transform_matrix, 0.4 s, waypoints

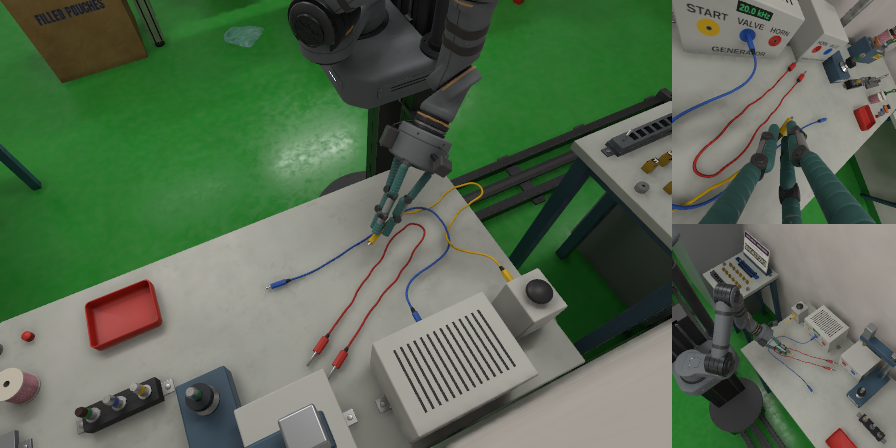R 202 427 100, 63 37 -69, 59 36 73, 15. Base. Camera 425 791 815, -18 -49 -86, -92 40 -4
matrix: -0.514 0.587 0.625 0.202 0.858 0.357 0.370 0.427 -0.006 0.727 -0.687 0.100; gripper: 0.015
base: 0.000 0.000 0.000

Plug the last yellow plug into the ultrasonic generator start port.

matrix: -0.747 0.458 0.482 0.186 0.665 0.513 0.543 0.457 0.001 0.726 -0.688 0.102; gripper: 0.000
